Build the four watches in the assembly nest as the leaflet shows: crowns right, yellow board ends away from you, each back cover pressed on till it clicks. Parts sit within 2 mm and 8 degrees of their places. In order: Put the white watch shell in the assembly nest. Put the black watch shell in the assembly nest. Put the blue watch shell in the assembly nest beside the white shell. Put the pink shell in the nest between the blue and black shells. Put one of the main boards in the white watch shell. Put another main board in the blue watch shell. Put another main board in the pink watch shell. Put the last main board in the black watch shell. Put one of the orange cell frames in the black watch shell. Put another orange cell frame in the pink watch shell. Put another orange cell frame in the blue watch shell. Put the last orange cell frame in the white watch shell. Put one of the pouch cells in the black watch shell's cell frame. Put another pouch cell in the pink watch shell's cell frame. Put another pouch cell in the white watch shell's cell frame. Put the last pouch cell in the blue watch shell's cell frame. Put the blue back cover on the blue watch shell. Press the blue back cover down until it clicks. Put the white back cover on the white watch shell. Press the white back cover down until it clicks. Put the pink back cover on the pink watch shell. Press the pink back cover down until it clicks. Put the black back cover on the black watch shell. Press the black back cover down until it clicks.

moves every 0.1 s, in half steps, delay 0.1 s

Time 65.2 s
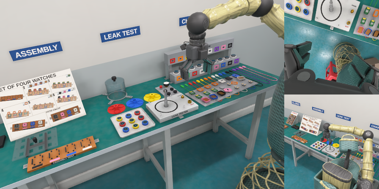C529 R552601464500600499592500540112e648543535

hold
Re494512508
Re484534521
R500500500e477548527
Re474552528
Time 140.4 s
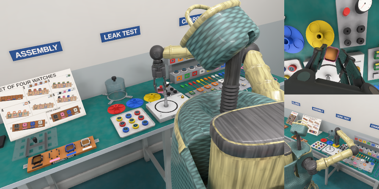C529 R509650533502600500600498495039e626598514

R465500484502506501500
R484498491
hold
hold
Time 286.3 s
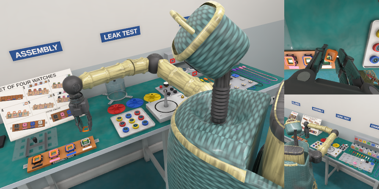C529 R412652455501600500599499510033e507605527

R500506480500486500500
R499516469500476500500
R498526460502470501500
R498528460502472501500
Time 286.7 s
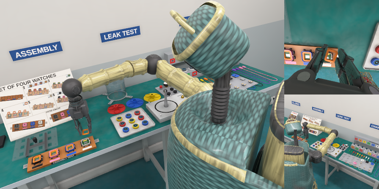C529 R412656448501600501596499529033e503607525

R498524466500476500500
R500518476500482500500
R499512487500488500500
R499504493
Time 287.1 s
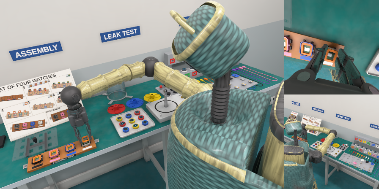C529 R412659444501600501592499539033e500609523

hold
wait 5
R501500503
hold
hold
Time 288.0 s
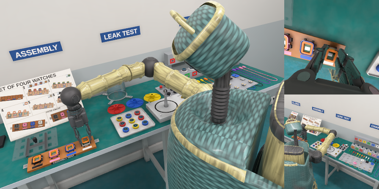C529 R412659444501600501592499540033e500609523

hold
R501502498
R499506497
R499506497
R498504499
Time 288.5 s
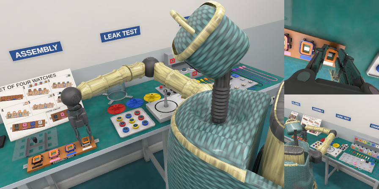C529 R412660444501600501592499540033e500609523

R500502500
hold
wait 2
R499498497
R499498497500498500500
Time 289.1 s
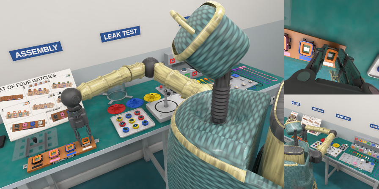C529 R412661444501600501592499540033e500609523

hold
R501500498500500500500
hold
hold
hold
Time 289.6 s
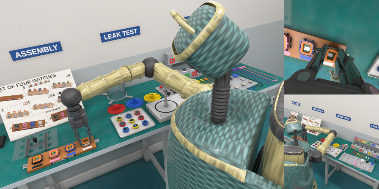C529 R412661443501600501592499540033e500609523

R500500500500500500510
R500500500500500500506
hold
hold
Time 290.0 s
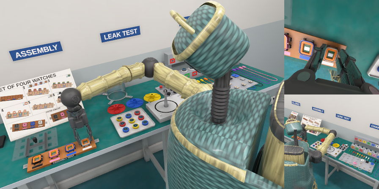C529 R412661443501600501592499540039e500609523

hold
hold
R505488504e506502505
R510474513500498500500
R523460532500492500500
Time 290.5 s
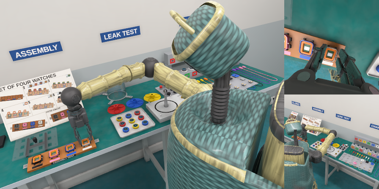C529 R413658445501600501591499541039e501609524

R535456549500488500488
R549472568500484500500
R554490579500482500500e580510547
R558498585501482498500e586516547
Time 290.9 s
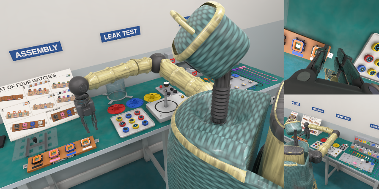C529 R422652458500600501586500551027e515607532

R560500586501482498500e587510541
R560498586501482498500e588510537
R560494586501480498500e590508534
R560494586500480500500e595510532
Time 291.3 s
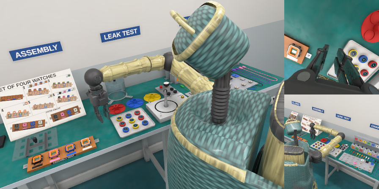C529 R437651479500600501577499564027e535610541

R560496586500482500500e593512526
R560498586501482498500e593508522
R558500585501482498500e587512517
R554500579501482498500
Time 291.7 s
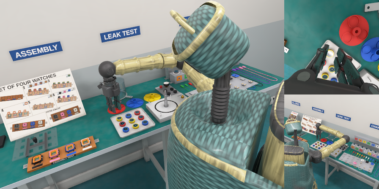C529 R449651496500600501568500573027e556612546

R548502570501484498500
R533502548503490499500
R519500526502494501500
R509500510
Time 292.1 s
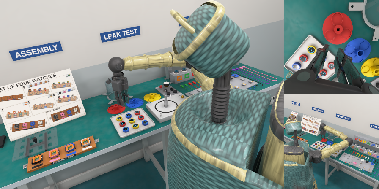C529 R457652507500600501562499579027e568613547

hold
hold
hold
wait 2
R495498498
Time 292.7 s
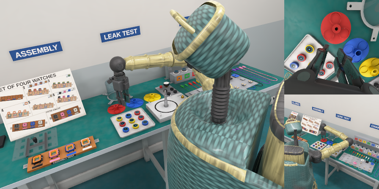C529 R457652507500600501562499579027e568613547

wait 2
R501500498
hold
R500500500
B500500495
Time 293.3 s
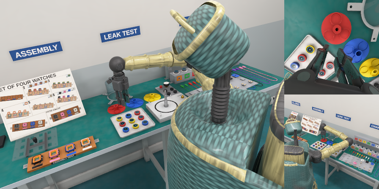C529 R457652507500600501562499579027e568613547

B500500485
B500500472
R504498502 B500500461
B500500452
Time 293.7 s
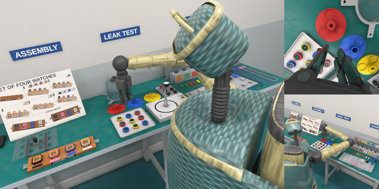C529 R468652514500600501567499574027e582613545

R503500499 B500500443
B500500435
R503498499 B500500429
B500500426
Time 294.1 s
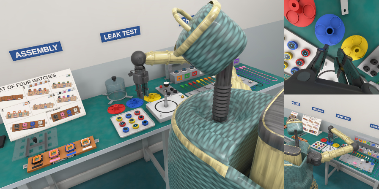C529 R494652527500600501578499562027e616613537

B500500423
R500500500 B500500421
B500500422
B500500426
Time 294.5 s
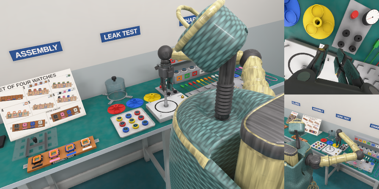C529 R540652537500600501592499539027e656613518

B500500430
B500500435
B500500442
R496500500 B500500451
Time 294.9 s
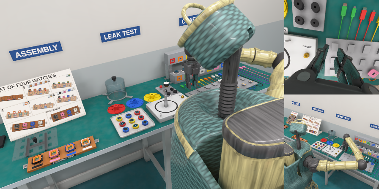C529 R571652537501600501597499523027e684613495

B500500462
B500500472
B500500483
R496498500
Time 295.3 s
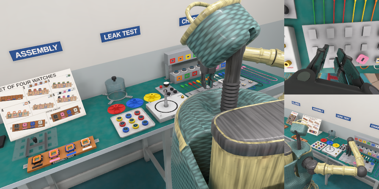C529 R590652534501600501599499512027e696613483

hold
hold
hold
R516500509500496500500e508508493
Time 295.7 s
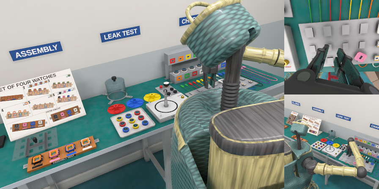C529 R589651534501600501599499512027e695613483

R535500520500490500500e515512485
R558502532500486500500e526514476
R574504544500482500500
R582510547500478500500
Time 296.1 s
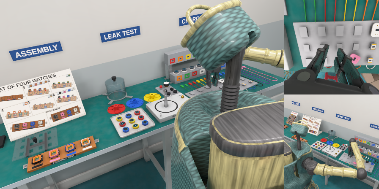C529 R599652540501600501598499520027e700616478

R582514547500478500500
R582516547501478498500
R580520547501480498500e521514477
R575524542501482498500e521516477
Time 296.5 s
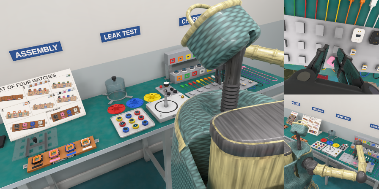C529 R617655550500600500593500536027e706618472

R566524538500482500500e517516481
R545516527501488498500
R527510514501494498500
hold
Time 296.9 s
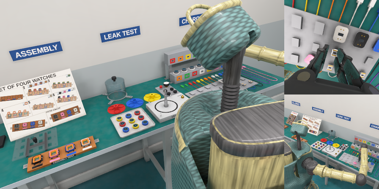C529 R629660557500600500589500546027e709620469

R502500501
hold
hold
R496506500
R496512500
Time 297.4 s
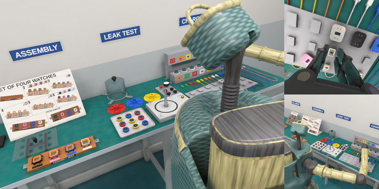C529 R630660558500600500589500546027e709620469

R497514501
R498512499
R498508499
hold
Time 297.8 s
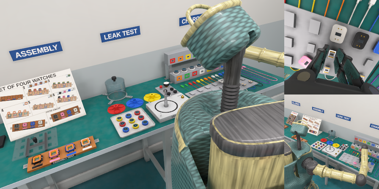C529 R630663558500600500589500546027e709621469

R500500500
R500500500500498500489
hold
hold
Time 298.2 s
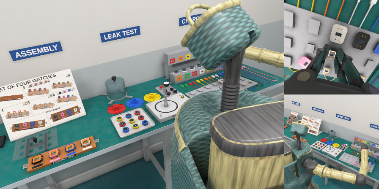C529 R630664558500600500588500547020e709621469

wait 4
R499498497
R502498496
hold
hold
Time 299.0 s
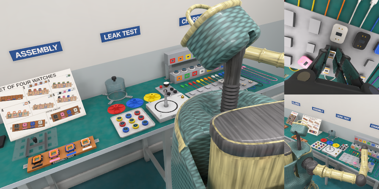C529 R630663557500600500588500547020e709621469

hold
R490486498500502500500
R478476495500504500500
R457476489501506498500
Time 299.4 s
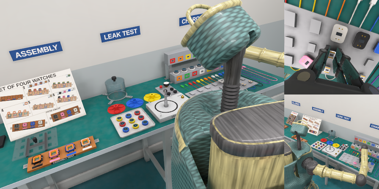C529 R628661557500600500589500545020e708620470

R432482485500510500500
R403484481500514500500e461496544
R380482475500516500500e447494555
R368484472500518500500e438486560
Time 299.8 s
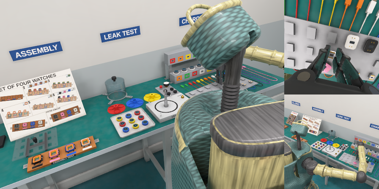C529 R605657552501600501594499535020e700618479

R364482470499518502500e430488563
R363484469499518502500
R364488470500518500500
R360486470500518500500e409482562
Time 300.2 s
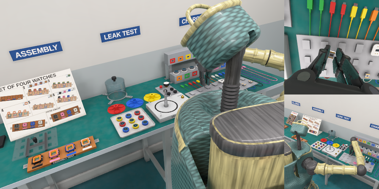C529 R579654547501600500597499523020e684614493

R360486470499518502500e406486559
R362490471499518502500e398490557
R362494471499520502500e396490552
R362498471500520500500e389486547
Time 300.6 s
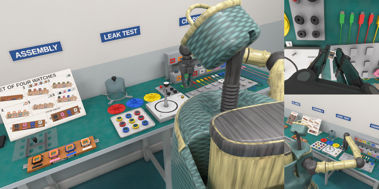C529 R545652540501600499600499507020e661611505

R363498469502518501500e385484541
R368496472501518503500e390490534
R374498472501516503500e391490528
R392500478502514501500e403492520
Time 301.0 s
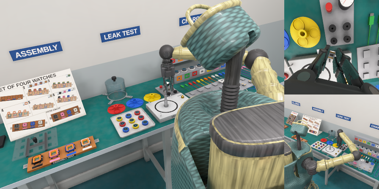C529 R520651535501600500600499496020e636608513

R412500481502512501500
R442498487499508502500
R468500492499504502500
R486500498
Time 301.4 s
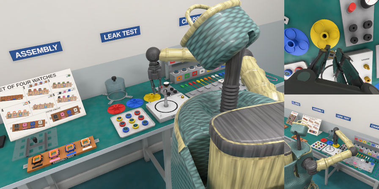C529 R506652532501600499599499489020e623607515

hold
hold
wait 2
R502500501500502500500
R504500502
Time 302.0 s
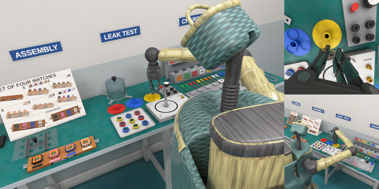C529 R506652532501600500599499489020e623607516

hold
hold
hold
R498500499 B500500502
B500500510
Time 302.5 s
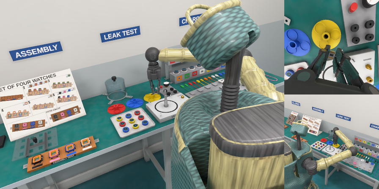C529 R506652532501600500599499488020e623607516

B500500521
R496500498 B500500533
B500500544
R496500498501498498500 B500500553
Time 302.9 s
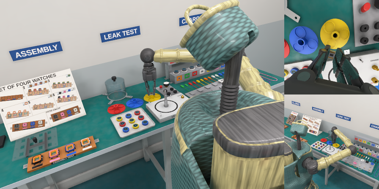C529 R493652528501600500600499496020e608607521

B500500561
B500500568
R498498499 B500500574
B500500577
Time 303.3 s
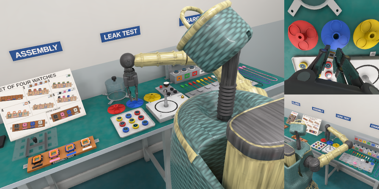C529 R458652510502600500598498519020e575607528

B500500578
B500500579
B500500577
B500500573
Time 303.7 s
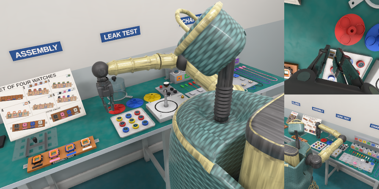C529 R429652487502600500592498539020e535607528

R500500500499500502500 B500500568
B500500562
B500500553
B500500544
